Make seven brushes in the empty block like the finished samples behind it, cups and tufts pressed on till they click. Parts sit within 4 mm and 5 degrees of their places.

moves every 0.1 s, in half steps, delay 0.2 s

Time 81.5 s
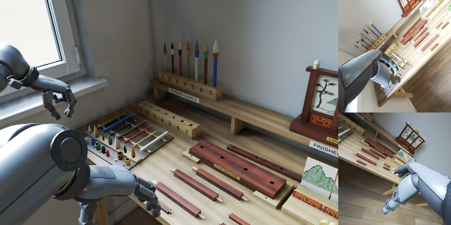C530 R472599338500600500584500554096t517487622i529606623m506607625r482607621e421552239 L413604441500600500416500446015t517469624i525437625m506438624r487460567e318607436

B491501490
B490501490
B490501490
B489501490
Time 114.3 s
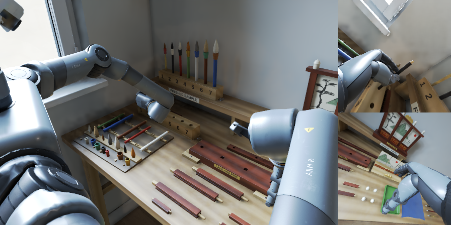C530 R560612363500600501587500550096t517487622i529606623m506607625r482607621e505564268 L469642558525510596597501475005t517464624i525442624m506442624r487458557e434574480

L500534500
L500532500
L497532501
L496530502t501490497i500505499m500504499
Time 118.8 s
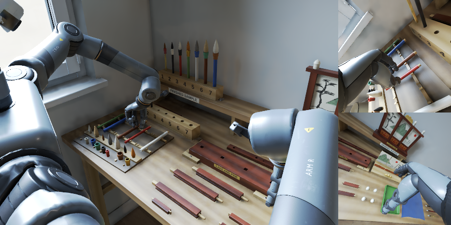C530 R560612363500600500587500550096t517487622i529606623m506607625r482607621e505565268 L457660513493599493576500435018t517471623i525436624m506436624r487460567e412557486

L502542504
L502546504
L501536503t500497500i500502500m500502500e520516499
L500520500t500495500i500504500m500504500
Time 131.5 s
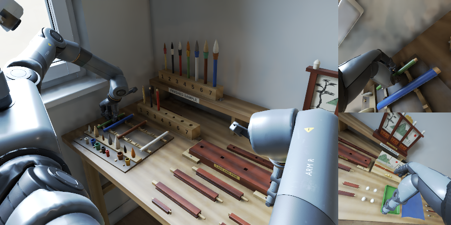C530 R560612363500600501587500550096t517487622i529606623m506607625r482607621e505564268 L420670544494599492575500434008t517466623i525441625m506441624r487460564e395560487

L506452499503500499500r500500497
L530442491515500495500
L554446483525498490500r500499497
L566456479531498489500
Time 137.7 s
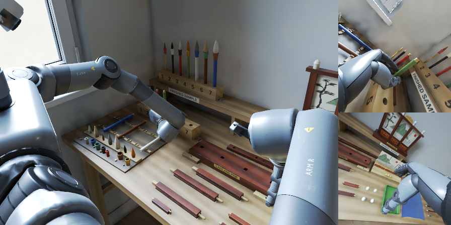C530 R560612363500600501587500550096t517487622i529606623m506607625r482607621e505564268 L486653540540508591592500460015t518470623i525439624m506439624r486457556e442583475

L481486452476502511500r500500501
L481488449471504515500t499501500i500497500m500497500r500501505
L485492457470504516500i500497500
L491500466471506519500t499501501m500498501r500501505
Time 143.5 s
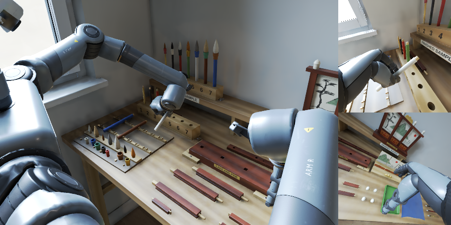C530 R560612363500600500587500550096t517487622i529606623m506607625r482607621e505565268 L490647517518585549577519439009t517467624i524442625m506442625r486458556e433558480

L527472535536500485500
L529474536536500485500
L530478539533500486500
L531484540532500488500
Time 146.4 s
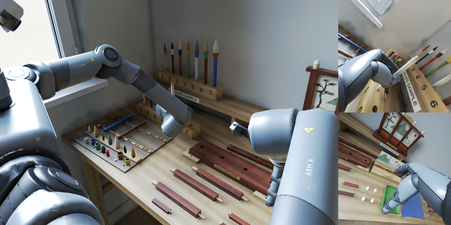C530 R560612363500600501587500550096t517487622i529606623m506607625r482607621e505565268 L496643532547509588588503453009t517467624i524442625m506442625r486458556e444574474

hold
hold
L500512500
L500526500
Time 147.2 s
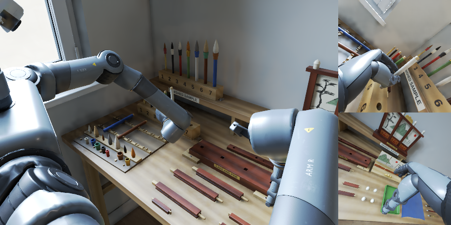C530 R560612363500600501587500550096t517487622i529606623m506607625r482607621e505565268 L496648531547507588588502453008t518468624i524443625m506443625r486457556e446579473

L496524502t500496499i500502499m500502499
L498514503t500501500i500499500m500499500
Li500498500m500498500
Lt500501499i500497500m500497500
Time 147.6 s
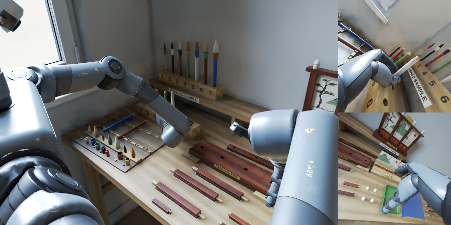C530 R560612363500600501587500550096t517487622i529606623m506607625r482607621e505565268 L496653531547507588588502452010t518469624i524443624m506443624r486457556e446583471

Lt500502500i500497500m500497500
Lt500503500i500496500m500496500
Lt500503500
hold
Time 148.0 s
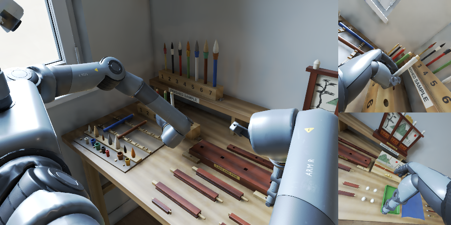C530 R560612363500600501587500550096t517487622i529606623m506607625r482607621e505565268 L496653531547507588588502453016t518472624i525439624m506439624r486457556e446583471

Lt500499500i500497500m500498500r500501502
Lt500498500i500498500r500501505
L498498496499500502500t499497500r500501505
L490494482492500504500r500501505
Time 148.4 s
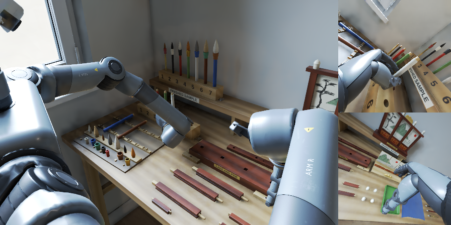C530 R560612363500600501587500550096t517487622i529606623m506607625r482607621e505565268 L495653531547507588588502453020t518473624i525436624m506436625r487458558e446583471

L481488466483500508500t499500500i500498500m500498500r500501505
L469486460475500512500r500501504
L462490463471502519500i500499500r500501503
L460496476470504521500
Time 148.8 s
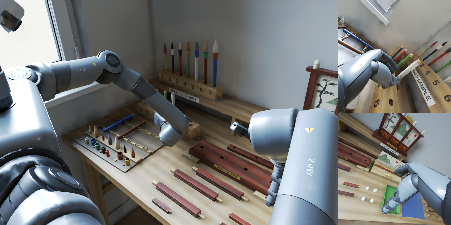C530 R560612363500600501587500550096t517487622i529606623m506607625r482607621e505565268 L492651525546520586588502452021t517472624i525434625m506435625r487459565e443575475

L462502492467504521500
L461504501467506521500r500500501
L463504502470506521500
L463504502470506521500
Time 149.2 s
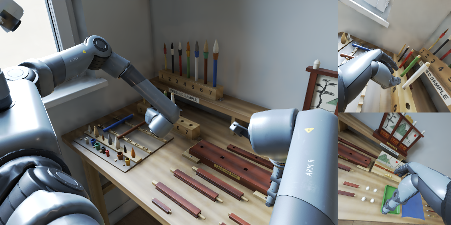C530 R560612363500600501587500550096t517487622i529606623m506607625r482607621e505565268 L483652522543548577586504449021t517472624i525434625m506434625r487460566e433565481

L463504502467504521500e455468514
L463504502467504521500e457468510
L465504503470506521500
L465504503470506521500
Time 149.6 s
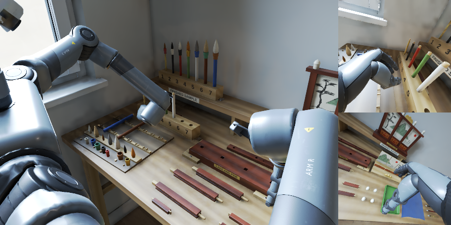C530 R560612363500600501587500550096t517487622i529606623m506607625r482607621e505564268 L474654522535571561584505446021t517472624i525434625m506434625r487460567e423558484

L465506503468506520500
L465506503468506520500
L463506505470506521500
L463506505470506521500
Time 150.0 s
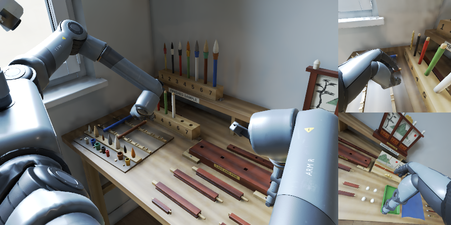C530 R560612363500600501587500550096t517487622i529606623m506607625r482607621e505564268 L466657522525588541581504441021t517472624i525434625m506434625r487460567e414554485

L465506503469504522500
L465506506469504522500
L465508506470506521500
L463510505470506521500
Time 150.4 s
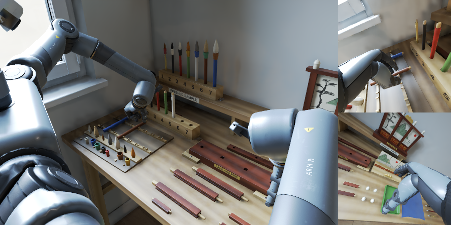C530 R560612363500600501587500550096t517487622i529606623m506607625r482607621e505564268 L457658522510598518579503438021t517472624i525434625m506434625r487460567e408554486

L465510503470506521500
L472508503475504517500
L482504502482504512500
L490502501491502506500
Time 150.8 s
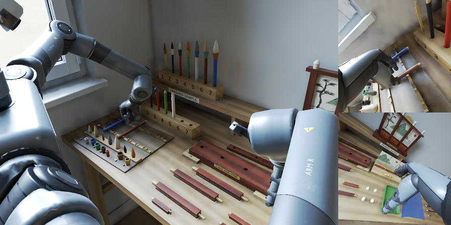C530 R560612363500600501587500550096t517487622i529606623m506607625r482607621e505564268 L449660522496600496576501435021t517472624i525434625m506434625r487460567e406555486

hold
hold
hold
hold
L498522499
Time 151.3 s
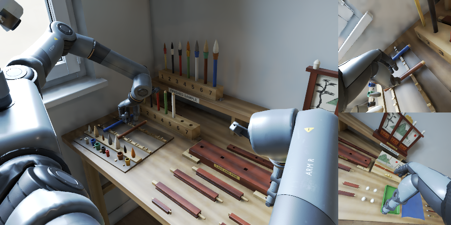C530 R560612363500600501587500550096t517487622i529606623m506607625r482607621e505564268 L448661522493599492576500435021t517472624i525434625m506434625r487460567e406556487

L499540497
L499544497
L500534500t500496500i500502500m500503500
L500520500t500494500i500504500m500505500
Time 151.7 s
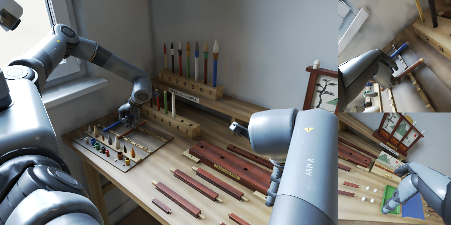C530 R560612363500600501587500550096t517487622i529606623m506607625r482607621e505564268 L448667521493599492576500435021t517472624i525434625m506434625r487460567e409559487

L498508499t500494500i500505500m500505500
L498502499t500499500i500505500m500505500
Li500505500m500505500
Li500505500m500500499
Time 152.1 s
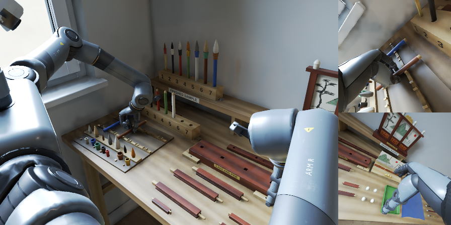C530 R560612363500600501587500550096t517487622i529606623m506607625r482607621e505564268 L448670521493599492576500435013t517468624i525439625m506439625r487460567e410561487

Lt501492498i500501499m500501499r500500499
Lt501486496i500502498m500503498r500500497
Lt502483495i500504498m500506498
Lr500500497
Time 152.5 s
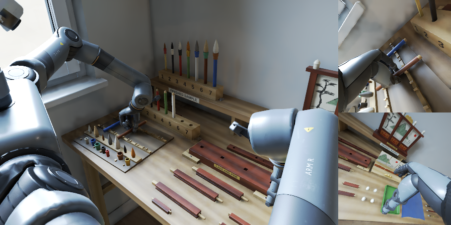C530 R560612363500600500587500550096t517487622i529606623m506607625r482607621e505564268 L448670521493599492576500435011t517467624i525440624m506440624r487460566e410561487

Lt502486496i500506498r500500497
L499496502t502487496r500500497
L499474502r500500497
L506450499504500498500
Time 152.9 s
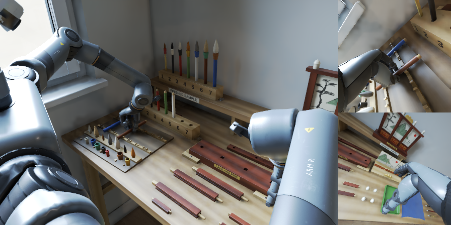C530 R560612363500600501587500550096t517487622i529606623m506607625r482607621e505564268 L448670521493599492576500435010t516466624i525440624m506440625r487460562e410561487

L527442489514500493500r500500497e492464495
L545444479524502489500
L557452475529502485500
L560462475533502483500t501487496r500499499
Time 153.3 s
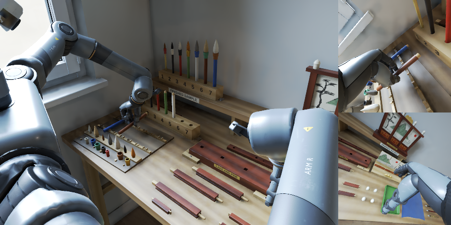C530 R560612363500600500587500550096t517487622i529606623m506607625r482607621e505564268 L453659520498600502575503434010t517466623i525440624m506440625r487460558e408554486

L560468475533502483500
L560468475532502485500
L558468474532500485500m500507497r500499499
L558468474533500483500
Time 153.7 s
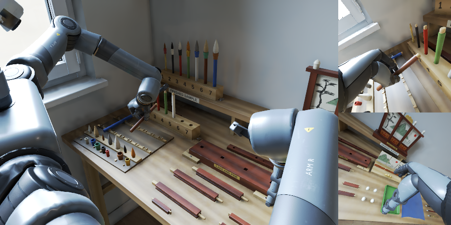C530 R560612363500600500587500550096t517487622i529606623m506607625r482607621e505564268 L467651516511596526575510434010t517466623i525440624m506440625r487459558e414551485

L558468474534502484500
L560468475534502484500
L559470476533502483500
L559470479532502485500
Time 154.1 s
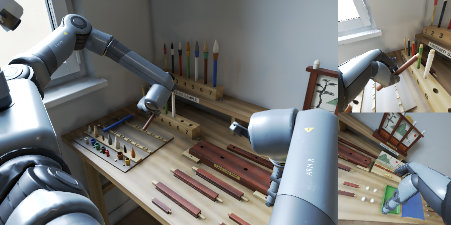C530 R560612363500600500587500550096t517487622i529606623m506607625r482607621e505564268 L481643511523584549575517436010t517466623i525440624m506440624r487458557e425550482

L561472483532502485500
L568476492533502483500e567512467
L574484515532502485500
L580494538528502487500
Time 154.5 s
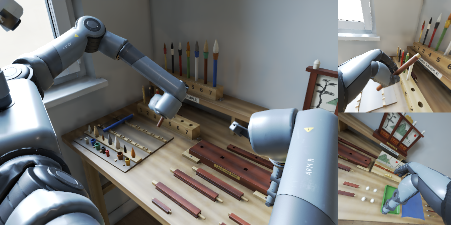C530 R560612363500600500587500550096t517487622i529606623m506607625r482607621e505564268 L495636508534566567576523439010t517466623i525440624m506440624r487458557e438552476

L574508563518500490500
L563516575512502493500
L544518567
L526514551
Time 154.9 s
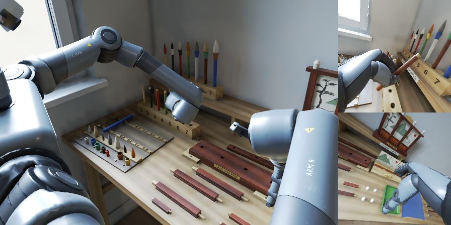C530 R560612363500600500587500550096t517487622i529606623m506607625r482607621e505564268 L511637520539552576578526443010t517466623i525440624m506440624r487458557e449561470

L513506528500500500500
hold
L499500502
hold
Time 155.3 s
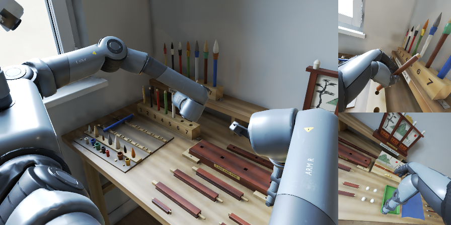C530 R560612363500600500587500550096t517487622i529606623m506607625r482607621e505564268 L515639527539551577578527443010t517466623i525440624m506440624r487458557e451566469

hold
hold
hold
L498514499502502501500
L497526501501502503500
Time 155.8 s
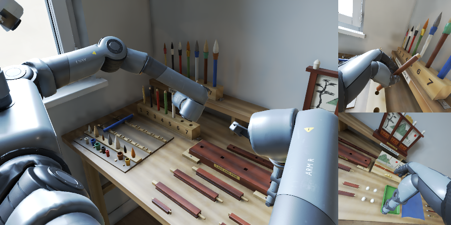C530 R560612363500600500587500550096t517487622i529606623m506607625r482607621e505564268 L515639527539552576577526443010t517466623i525440624m506440624r487458557e451566469

L499528502
L499520502501500498500
L497512498504500493500
L493502496507500486500
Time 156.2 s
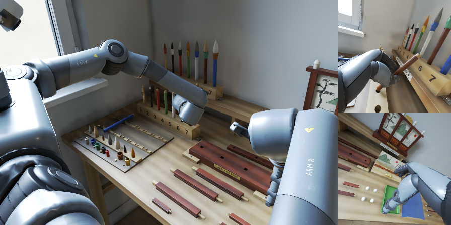C530 R560612363500600501587500550096t517487622i529606623m506607625r482607621e505564268 L515643527539552576577528442010t517466623i525440624m506440624r487458557e452569468

L484498492510500478500
L477496492514498471500
L473498490516498468500
L473500490515498467500
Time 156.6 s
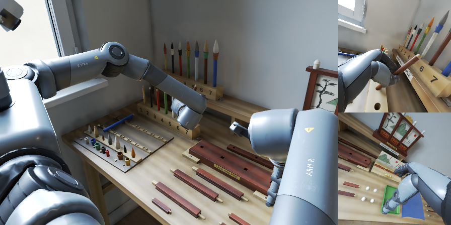C530 R560612363500600501587500550096t517487622i529606623m506607625r482607621e505564268 L513643526545541579580521443010t516466623i525440624m506440624r487458557e451570469

L473502490514498468500
L476504489514498471500
L481504492512500479500
L487504494507500486500
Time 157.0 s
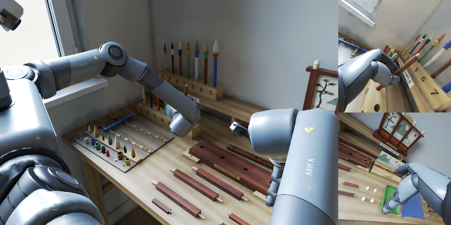C530 R560612363500600501587500550096t517487622i529606623m506607625r482607621e505564268 L507643524552520583583507445010t517466623i525440624m506440624r487458557e450571470

L492504497
hold
hold
L500512500
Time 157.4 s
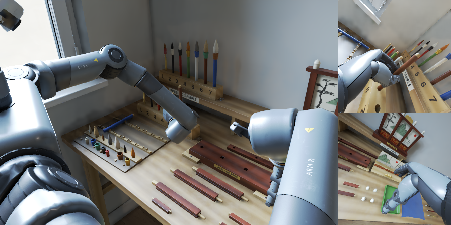C530 R560612363500600501587500550096t517487622i529606623m506607625r482607621e505564268 L505643522554511583584502445010t517466623i525440624m506440624r487458557e449572470

L500526500
L500532500
L499532502
L497534501
